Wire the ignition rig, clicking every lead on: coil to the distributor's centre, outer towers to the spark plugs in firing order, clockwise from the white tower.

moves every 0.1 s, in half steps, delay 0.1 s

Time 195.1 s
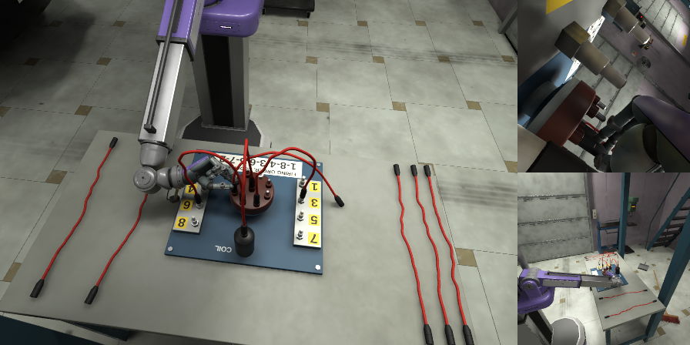C555 R489677365587498450550493587006t509538621i524559622m506558624r492528564l483531556e434667388

R499506498t510533481i497484494m499483490r499501505l500501504
R500498500t506501498i499502500m500503497r499503507l500501511
R497488503t505489501i500509501m501510499r499502510l500500508
R487476509t505487500i500509500m501510499r500501506l500500505
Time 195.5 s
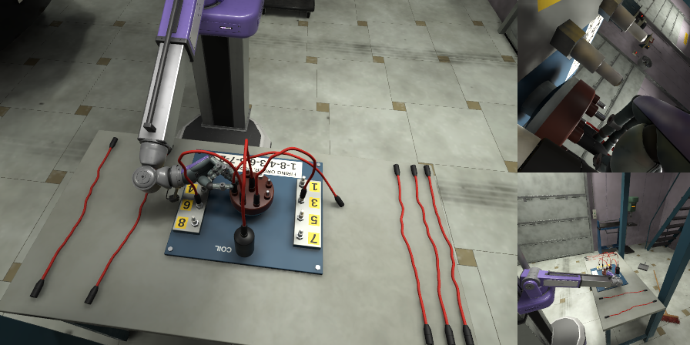C555 R488676365586500450550493586012t513535621i523563623m506562622r492531573l483531564e433665389

R475464518t504487500i500508500r500501503l500500502
R461456532502502500500t501495500i500502500m500503500r500501503l500501502
R452452544504506499500t499500500l500501502
R461450558507514498500m500499500r500500502l500501505
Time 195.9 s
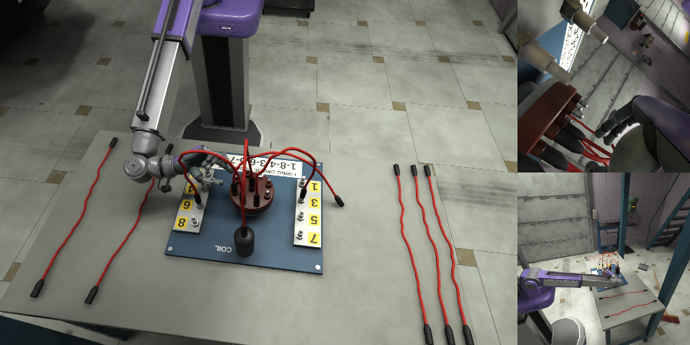C555 R482669369586501449551492585030t516524621i524570623m507570623r492532577l483532567e429659393

R477448566511522497500
R501444564516528496500
R522440553518532494500
R549432535520534493500
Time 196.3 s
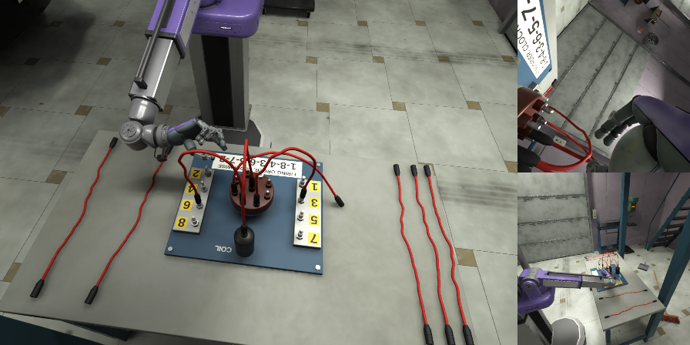C555 R479658381576505435565484574028t515526621i524569623m507569622r492532579l482532570e426650413

R572424518523536491500
R586422503523536489500
R592422494523536489500
R595422491523536489500
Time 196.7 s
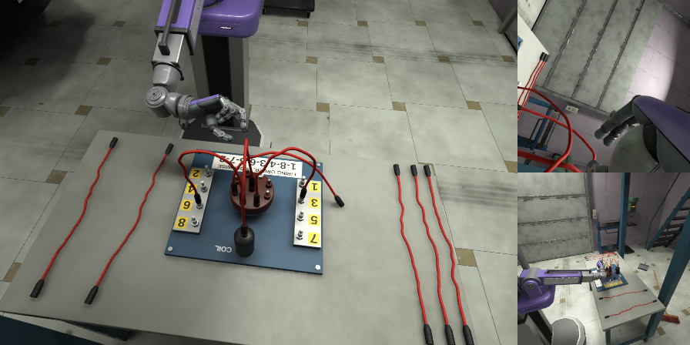C555 R494643383557514419580468551028t515526621i524569623m507569622r492532579l482532570e441636432

R594426488521536489500
R590430487517532488500
R581438489516528487500
R566446492513524489500
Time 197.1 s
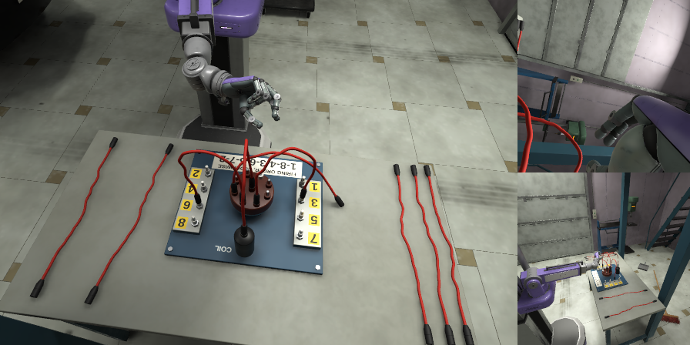C555 R515626380535525410587455521028t515526621i524569623m507569622r492532579l482532570e468620443

R551458492510520492500
R530474495505510495500
hold
R500498500
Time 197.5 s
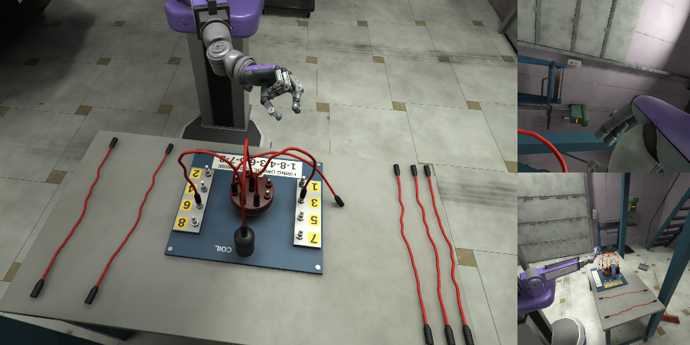C555 R522621379528529408586451511028t515526621i524569623m507569622r492532579l482532570e476615445

hold
hold
R498498501
B500502500
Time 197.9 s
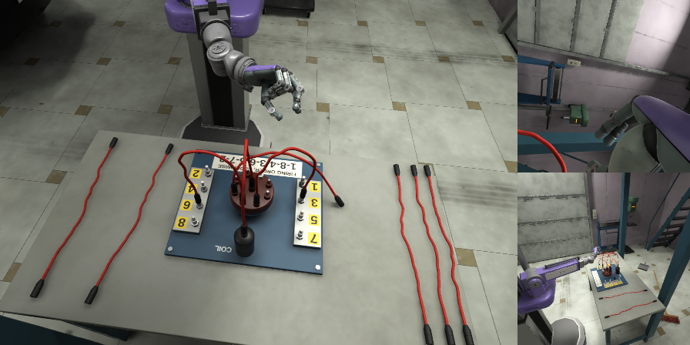C555 R522621379528529408586451511028t515526621i524569623m507569622r492532579l482532570e476615445

B499508500
B499517500
B498526500
B497534500
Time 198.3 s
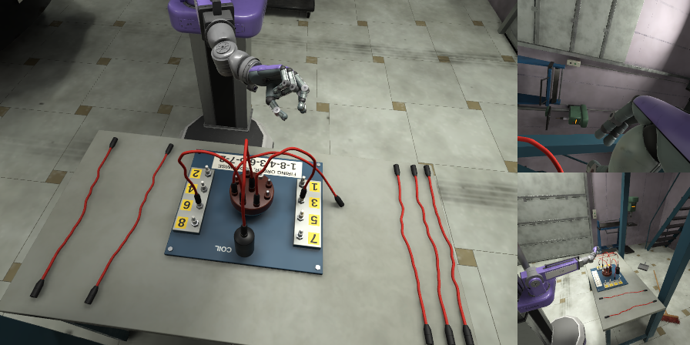C555 R528621379528529408586451511028t515526621i524569623m507569622r492532579l482532570e483615444

R501498502500502500500 B496541500
R501498502 B496548500
B496554499
B495560499
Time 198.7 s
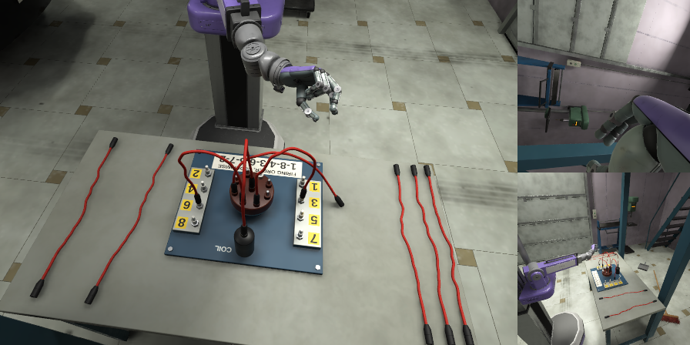C555 R549621378527529408586451510028t515526621i524569623m507569622r492532579l482532570e504615444

B494563500
B494566500
B495566500
B495568500
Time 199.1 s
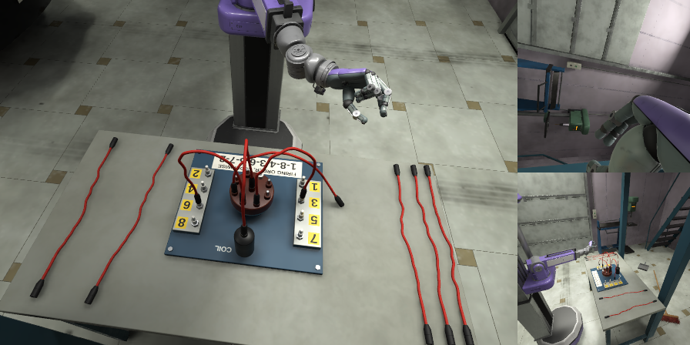C555 R578621378527529408586451510028t515526621i524569623m507569622r492532579l482532570e532615443

B494566500
R498498501 B494564499
B495561499
B496556500
